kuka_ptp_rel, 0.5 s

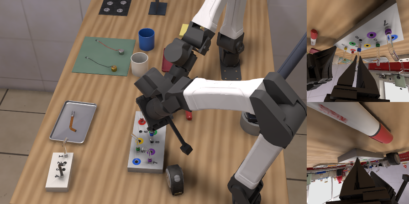R joints 52 -4 140 -4 90 0, 284 -12 835, 45 58 -68, -79 61 0, 0. L joints 33 -11 128 27 77 -17, 318 103 886, 36 -50 -78, 81 59 0, 7. Camera 263 930 1832, 4 -70 -71, -100 -5 -1

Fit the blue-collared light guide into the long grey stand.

L: PTP_REL {A1 0.06, A2 0.00, A3 -2.73, A4 2.85, A5 0.02, A6 0.05}
L: GRIP(2.6)
